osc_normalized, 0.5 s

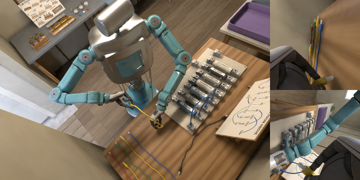R 427 -128 294, 74 40 -54, -47 88 0, 3, tips 16 34 124, 16 59 125, 7 45 62. L 558 -34 50, 62 -11 -77, -3 99 -16, 2, tips 15 -35 124, 16 -60 125, 7 -44 69. Base. Camera 838 -101 1147, -50 4 -87, 41 89 -20

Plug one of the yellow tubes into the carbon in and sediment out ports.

[0.225, 0.191, -0.392, 0.028, 0.024, -0.454, 1.00, 0.000, 0.000, 0.000, 0.000, 0.000, 0.000, 0.000, 0.000, 0.000, -0.141, 0.348, 0.371, 0.084, 0.065, -0.268, 1.00, 0.000, 0.000, 0.000, 0.000, 0.000, 0.000, 0.001, -0.001, -0.031, 0.000, 0.000, 0.000]
